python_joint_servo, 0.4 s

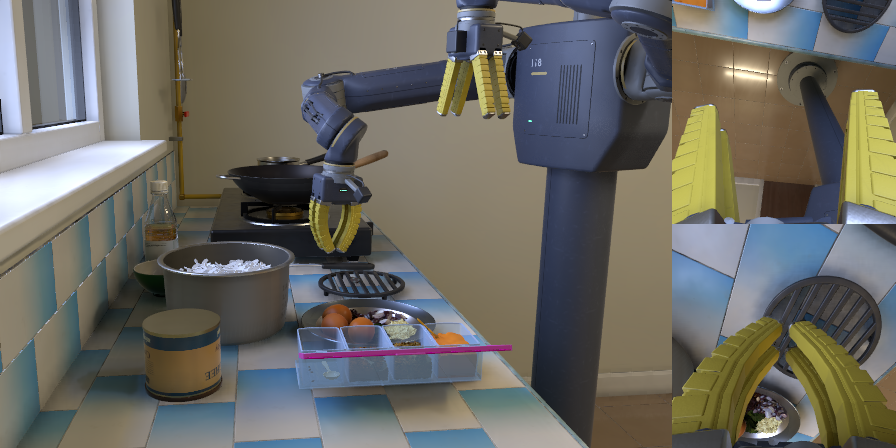R joints 81 30 -98 102 -134 99 -43, 573 -129 86, 5 -6 -100, -100 5 -6, 5. L joints 100 33 -77 124 -116 125 -136, 431 116 361, 0 0 -100, -11 -99 0, 110. Camera 1191 1002 397, -48 -86 -20, -88 48 1
right.servo_j([1.421, 0.518, -1.711, 1.782, -2.343, 1.727, -0.746])
right.gripper.move(0.005)
left.servo_j([1.746, 0.581, -1.348, 2.170, -2.026, 2.173, -2.378])
left.gripper.move(0.110)

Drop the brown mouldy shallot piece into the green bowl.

right.servo_j([1.391, 0.510, -1.710, 1.805, -2.328, 1.698, -0.774])
right.gripper.move(0.031)
